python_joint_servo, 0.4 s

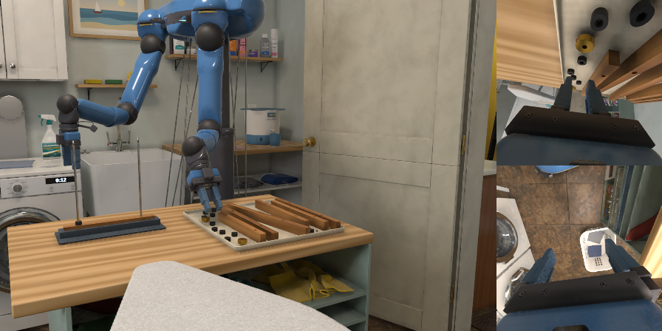R joints -22 28 77 0 -105 26, 561 -19 981, 0 0 -100, 7 100 0, 94. L joints 43 0 92 -26 -58 41, 376 604 903, 15 65 -74, -97 23 0, 28. Torso joints 795. Base. Camera 1192 1666 1245, -66 -73 -16, -74 67 0
right.servo_j([-0.388, 0.494, 1.344, 0.001, -1.840, 0.459])
right.gripper.move(0.094)
left.servo_j([0.749, 0.005, 1.597, -0.456, -1.011, 0.715])
left.gripper.move(0.028)
torso.move(0.795)
base.move(0.000, 0.000, 0.000)

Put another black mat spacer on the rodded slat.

right.servo_j([-0.388, 0.494, 1.343, 0.001, -1.840, 0.459])
left.servo_j([0.746, 0.015, 1.505, -0.484, -0.939, 0.764])
